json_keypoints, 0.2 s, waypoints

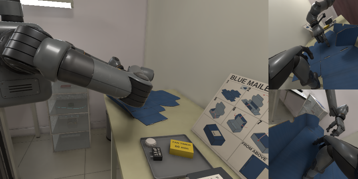R 582 59 15, 10 1 -100, 4 100 2, 71, tips 17 -13 122, 29 105 124, 6 44 75, -13 40 67. L 642 252 44, 8 -30 -95, -27 91 -31, 29, tips 17 -15 108, 27 -77 109, 6 -44 75, -13 -40 67. Base. Camera 74 -711 407, 52 79 -32, 84 -53 4
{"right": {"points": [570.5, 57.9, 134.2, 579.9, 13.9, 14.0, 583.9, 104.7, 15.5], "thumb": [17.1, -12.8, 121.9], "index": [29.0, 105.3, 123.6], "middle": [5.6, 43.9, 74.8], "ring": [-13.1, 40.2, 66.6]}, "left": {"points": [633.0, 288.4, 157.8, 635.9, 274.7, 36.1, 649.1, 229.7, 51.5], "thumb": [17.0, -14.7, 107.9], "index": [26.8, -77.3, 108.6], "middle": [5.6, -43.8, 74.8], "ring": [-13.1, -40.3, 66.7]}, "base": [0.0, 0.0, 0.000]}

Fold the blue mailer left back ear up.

{"right": {"points": [569.7, 57.9, 117.9, 578.5, 18.3, -1.3, 581.8, 94.4, -2.0], "thumb": [20.0, -1.4, 125.6], "index": [27.0, 89.8, 126.4], "middle": [5.6, 44.0, 75.4], "ring": [-13.1, 40.2, 64.9]}, "left": {"points": [670.2, 274.6, 142.8, 668.8, 276.0, 20.4, 684.6, 231.0, 29.4], "thumb": [17.7, -15.2, 107.8], "index": [26.8, -76.9, 109.1], "middle": [5.6, -43.9, 75.4], "ring": [-13.2, -40.4, 67.2]}, "base": [-0.1, 0.0, 0.001]}
